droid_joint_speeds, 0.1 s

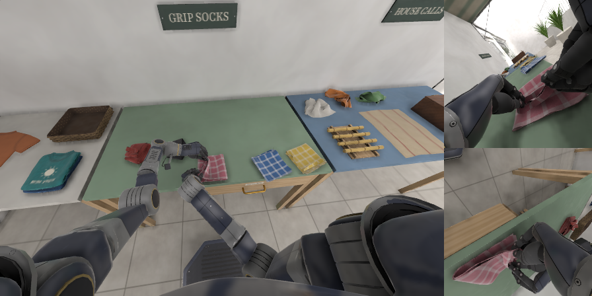R joints -81 20 41 82 -33 -65 -73, 453 55 840, 71 -46 -53, 6 79 -61, 0, tips 12 43 124, 22 51 126, 1 50 127, -13 47 122, -28 49 109. L joints 3 46 2 22 69 -85 -112, 560 30 829, 1 -54 -84, -2 84 -54, 0, tips 16 -43 126, 24 -54 127, 3 -48 126, -13 -47 122, -28 -49 109. Torso joints 637. Base. Camera 108 -8 1492, 61 -7 -79, -12 -99 0

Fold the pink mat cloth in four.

[0.00, 0.00, 0.00, 0.00, 0.00, 0.00, 0.00, 1.00, 0.000, 0.000, 0.000, 0.000, 0.000, 0.000, 0.000, 0.000, 0.000, 0.000, 0.000, 0.000, 0.000, 0.000, 0.000, 0.04, -0.10, 0.02, 0.20, 0.00, -0.01, 0.12, 1.00, 0.000, 0.000, 0.000, 0.000, 0.000, 0.000, 0.000, 0.000, 0.000, 0.000, 0.000, 0.000, 0.000, 0.000, 0.000, 0.000, 0.000, 0.000, 0.00]
